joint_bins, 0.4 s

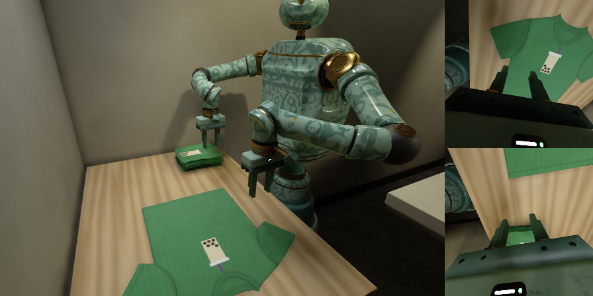R joints 82 23 -92 106 -136 105 -46, 401 -52 176, 1 0 -100, 99 11 1, 44. L joints 42 61 -42 118 111 -122 3, 392 322 179, 1 -1 -100, 99 11 1, 44. Torso joints 394. Base. Camera 715 807 560, -36 -84 -40, -92 39 0

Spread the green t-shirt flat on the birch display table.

125 130 130 124 126 127 138 102 127 126 129 125 126 127 112 102 128 128 128 128
